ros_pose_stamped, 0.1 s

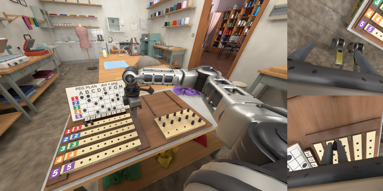R 433 -225 90, -1 0 -100, -97 26 1, 12. L 333 228 183, 0 0 -100, 0 -100 0, 110. Base. Head -36 33. Camera 112 -52 438, 68 -49 -55, -59 -81 0
right_pose: {position: {x: 0.4328, y: -0.2245, z: 0.0897}, orientation: {x: 0.608, y: -0.794, z: -0.003, w: 0.003}}
right_gripper: {position: 0.0122}
left_pose: {position: {x: 0.3331, y: 0.2282, z: 0.1829}, orientation: {x: -1.000, y: 0.000, z: 0.000, w: 0.000}}
left_gripper: {position: 0.1100}
base: {forward: 0.0000, left: 0.0000, turn_left: 0.000}
head: {pan: -0.628, tilt: 0.577}

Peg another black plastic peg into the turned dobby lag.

right_pose: {position: {x: 0.4693, y: -0.1844, z: 0.0897}, orientation: {x: 0.608, y: -0.794, z: -0.002, w: -0.001}}
right_gripper: {position: 0.0002}
left_pose: {position: {x: 0.3330, y: 0.2283, z: 0.1829}, orientation: {x: -1.000, y: 0.000, z: 0.000, w: 0.000}}
